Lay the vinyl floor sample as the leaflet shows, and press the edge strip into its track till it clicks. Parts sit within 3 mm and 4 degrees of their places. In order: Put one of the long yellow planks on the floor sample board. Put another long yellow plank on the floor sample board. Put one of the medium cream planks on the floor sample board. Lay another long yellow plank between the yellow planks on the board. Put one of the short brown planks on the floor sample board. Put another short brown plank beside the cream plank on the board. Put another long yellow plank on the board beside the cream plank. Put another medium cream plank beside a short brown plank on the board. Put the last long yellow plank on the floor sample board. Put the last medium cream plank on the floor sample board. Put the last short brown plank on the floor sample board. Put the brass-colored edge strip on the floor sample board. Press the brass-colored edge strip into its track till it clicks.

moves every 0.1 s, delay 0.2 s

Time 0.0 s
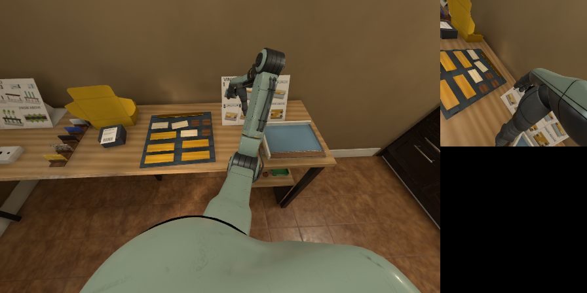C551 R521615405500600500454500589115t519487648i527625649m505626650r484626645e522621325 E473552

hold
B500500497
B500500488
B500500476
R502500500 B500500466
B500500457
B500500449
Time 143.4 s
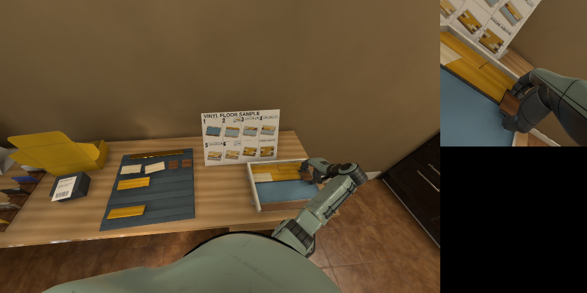C548 R617686368500600505491495599055t519518648i531593650m509593650r487551567e558643284 E523549

Rr500499502
Rr500498506
hold
R500498500505500500500r500499507
R499495499512500501500r500499507
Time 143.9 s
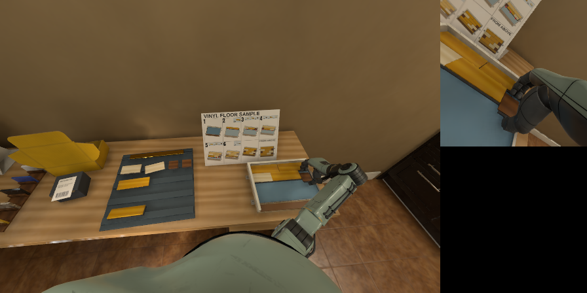C548 R617686368500600505491495599061t520516648i531596650m509596650r487550569e558643284 E523549

R499495500513500502500
R499497505508500501500
R499499511r500500501
R498501514r500500501
R499500513
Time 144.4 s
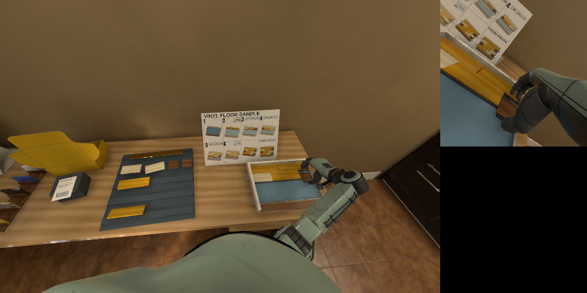C548 R617684370498598520491480598061t520516648i531596650m509596650r487548579e557645280 E523549

R499500511
R499500507
R499500503
hold
Rt500503500
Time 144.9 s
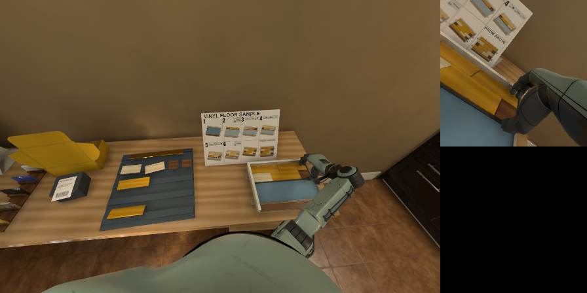C548 R617684376498598520491480598063t519514648i531596650m509596650r487548580e558643283 E523549

hold
R500496499t500500501i500504500m500504500
R501489497t500495500i500508500m500508500
R501480496t500493500i500508500
R499470496
R488467496500499500500
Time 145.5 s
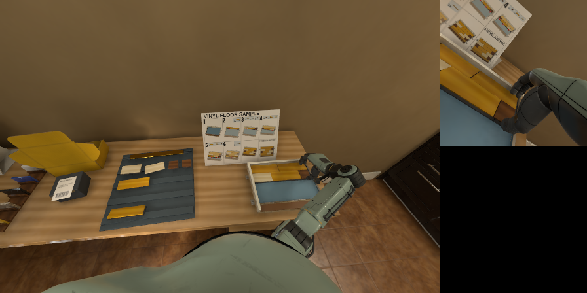C548 R616682375498598520491480598068t519513649i531600650m509600650r487548580e558643283 E523549

R470472496500498500500
R455482497500497499500
R449489498501496499500
R447494498501496500500
R447496497501496500500
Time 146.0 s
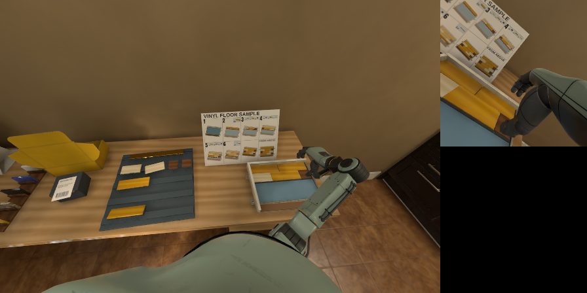C548 R605667373499598520488480597078t519507649i531605650m509604650r487548580e552647281 E523549

R447497497500496500500
R447498497500496500500
R447498498501497500500
R447498497501497500500
R447498497501496500500
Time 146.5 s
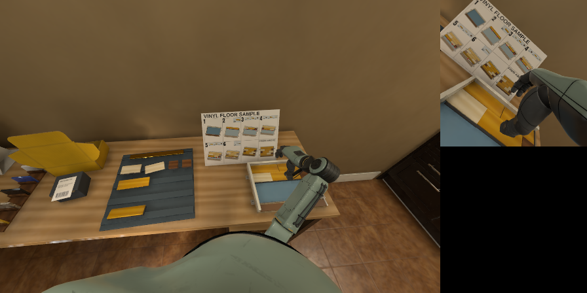C548 R577665372500598522482478596078t519507649i531605650m509604650r487548580e536656275 E523549

R448499498501496500500
R448499498500496500500
R448498498500497500500
R448498499501497500500
R448498499501497500500
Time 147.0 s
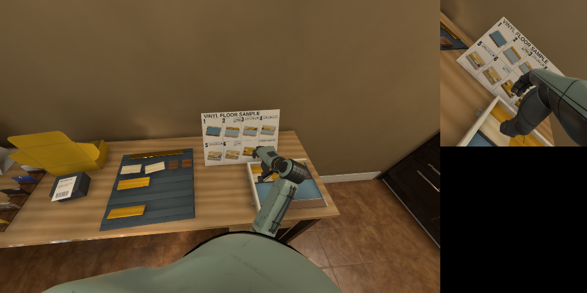C548 R548664370500597524476477594078t519507649i531605650m509604650r487548580e522661268 E523549

R448498499501497500500
R448499499501497500500
R448499500501497501500
R448499501
R448499502500498500500
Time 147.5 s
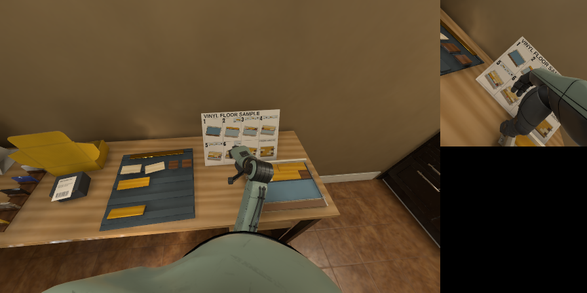C548 R519663369500597525471476593078t519507649i531605650m509604650r487548580e513664261 E523549

R448500503
R448500505
R449501507
R450503510499501501500
R451504514498503501500
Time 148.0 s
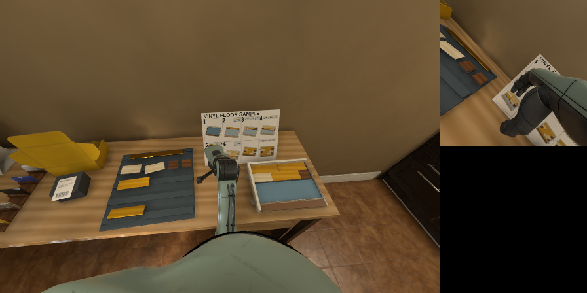C548 R490662371500597525468476592078t519507649i531605650m509604650r487548580e507664260 E523549

R453506520498505502500
R457510527497507503500
R463516531495509503500
R471523532493510503500
R481528525493508502500
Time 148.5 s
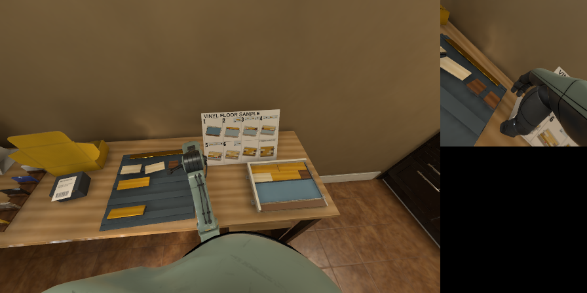C548 R464666380500598521476480595078t519507649i531605650m509604650r487548580e499661271 E523549

R491529515493505501500
R498524507494502501500
R500515502496501500500
R501508500498500500500
hold
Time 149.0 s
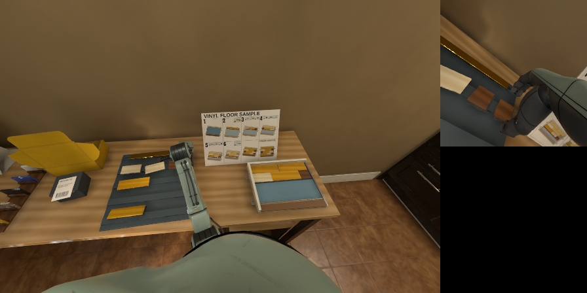C548 R454680390499600507488493599078t519507649i531605650m509604650r487548580e492657283 E523549

hold
hold
hold
R502508500500499500500t500503500i500498500m500498500
R504515499500497500500t500507500i500495500m500495500
R503516499500497500500t500510500i500491500m500491500
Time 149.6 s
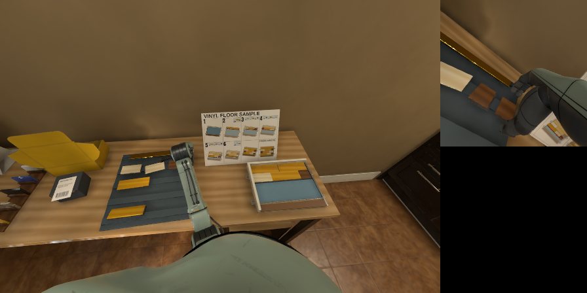C548 R454682390499600505488495599078t519507649i531605650m509604650r487548580e492657283 E523549

R502513499t500511500i500490500m500490500
R501508500t500511500i500489500m500489500
R500504500t500501500i500499500m500499500
Rt501504499i500498499m499498499r500500498
Rt501508499i500497500m499497499r500500496
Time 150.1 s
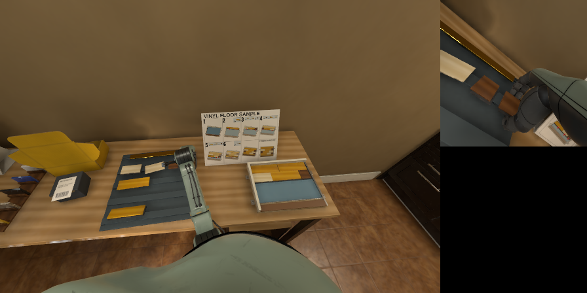C548 R455689390499600505485495599054t519519649i531593650m509593650r487548580e494658281 E523549

R500501500
Rt500509499i500494500m500494499r500500496
Rt500510499r500500497
Rm500494499r500500497
Rr500501497
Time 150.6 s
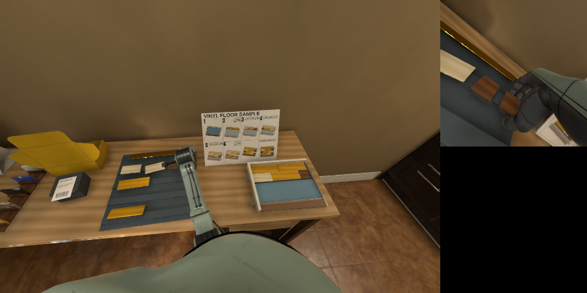C548 R455689390499600505485495599053t519520648i531592650m508592650r487548575e494658281 E523549

Rr500501497
R500500500
R500497500r500501497
R500491500
R500481500
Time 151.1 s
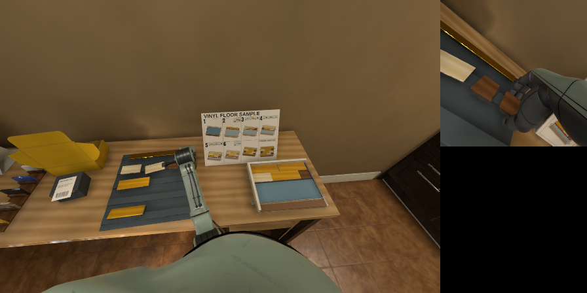C548 R455689390499600505485495599052t519520649i531592650m508592650r487549571e494658281 E523549

R501473498i499495499r500502498
R506468488502499499500
R512467476503499498500
R519472464504499498500
R525478457505499498500
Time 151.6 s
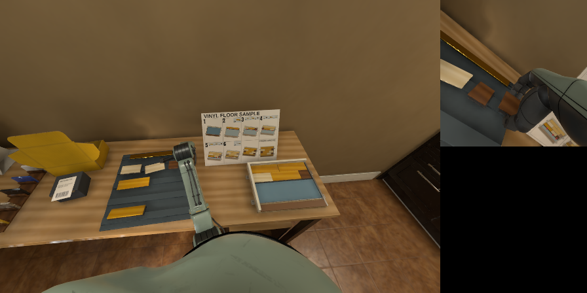C548 R457678388500600507485493599052t519520649i531592650m508591650r487552567e494657281 E523549

R531483455504499498500
R535485458504499498500
R540489463
R544492469501500499500
R549494475
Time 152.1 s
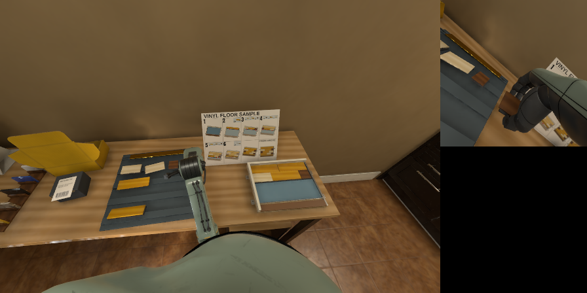C548 R471665367502599516483484597052t519520649i530592650m508591650r487552567e502664262 E523549

R552496480499501500500
R553499486498502500500
R553501490497502500500
R553501492497502500500
R553501494497502500500
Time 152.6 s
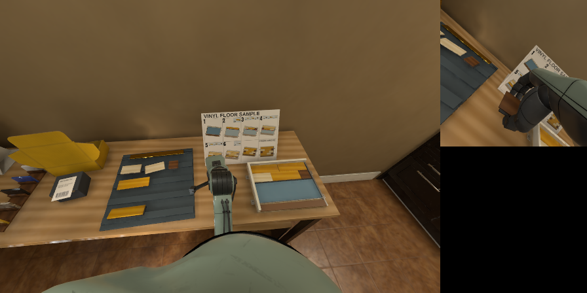C548 R498662354502598517484483597052t519520649i530592650m508591650r487552567e507665249 E523549

R553502496497502500500
R555503497496502500500
R556504497496503500500
R556505498496503501500
R555510499496502501500
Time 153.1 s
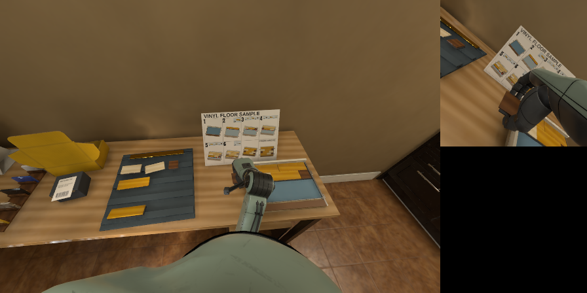C548 R527663351501599512487488598052t519520649i530592650m508591650r487552567e511665253 E523549

R553515499496502500500
R539525499497502500500
R519536499
R503539499
R497533499500501499500
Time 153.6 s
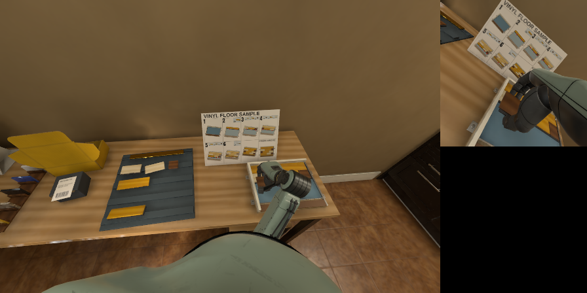C548 R554671350499600506490494599052t519520649i530592650m508591650r487552567e519663260 E523549

R496522500
R498512500
R499506500
hold
hold
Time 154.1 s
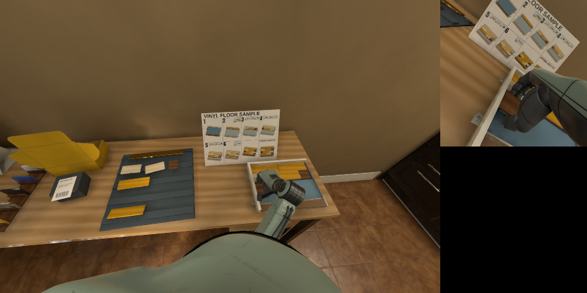C548 R555685350499600505491495599052t519520649i530592650m508591650r487552567e515664255 E523549

hold
Rt500509499m500496500
Rt500504500i500498500m500498500
Rt500499500i500501500m500500499
Rm500500499
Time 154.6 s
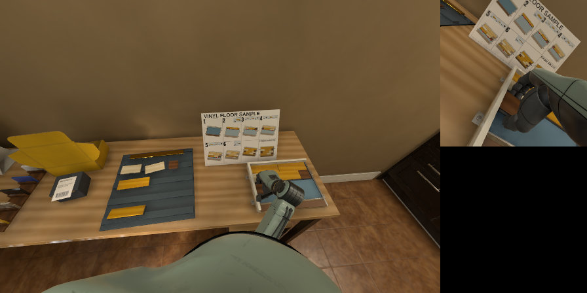C548 R555686350499600505491495599052t519520649i530592650m508592650r487552567e515665254 E523549

Ri500501500m500501500
Rt500499500i500501500m500501500
Rt500498500i500502500m500503500
Rt500496500i500503500m500504500
Rt500497500m500503500r500499502
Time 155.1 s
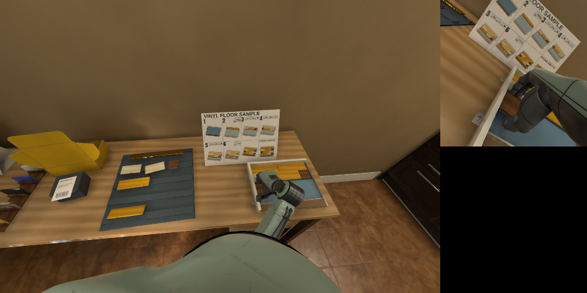C548 R555686350499600505491495599056t519518649i531593650m508593650r487552567e515665254 E523549

Rt500499500i500502500r500497507
Rt501500500r500497509
R502497499506500500500r500498508
R503494499513499501500r500499506
R503495502512499501500
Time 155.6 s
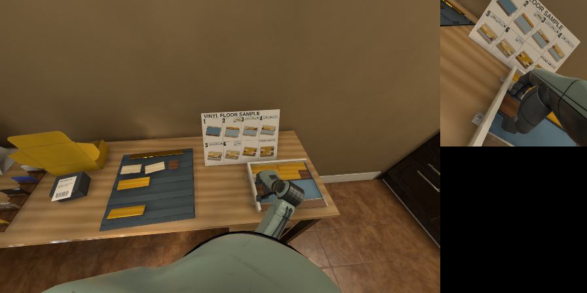C548 R555686350499600505491495599062t519515649i531596650m508596650r487549573e515665254 E523549

R502498507506500501500r500500502
R499500512
R496501514
R495500512
R496500509
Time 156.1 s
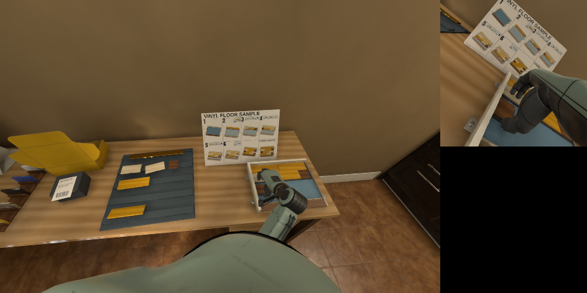C548 R555684353498598520491480598062t520515649i531596650m508597650r487548579e513665251 E523549

R498500505
Rt500501500
hold
Rt500503500
Rt500502500i500502500m500502500
